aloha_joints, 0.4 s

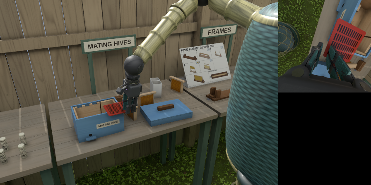R joints 112 11 54 110 91 54 19, 648 102 1009, 17 1 -99, 96 -25 16, 22. Torso joints 792. Base. Camera -78 685 1553, 67 -60 -44, -67 -74 -2
[1.951, 0.196, 0.940, 1.917, 1.580, 0.936, 0.329, 0.20, 0.792, 0.000, 0.000, 0.000]

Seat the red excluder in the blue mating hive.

[1.977, 0.149, 0.857, 2.028, 1.120, 0.900, 0.631, 0.20, 0.792, 0.000, 0.000, 0.000]
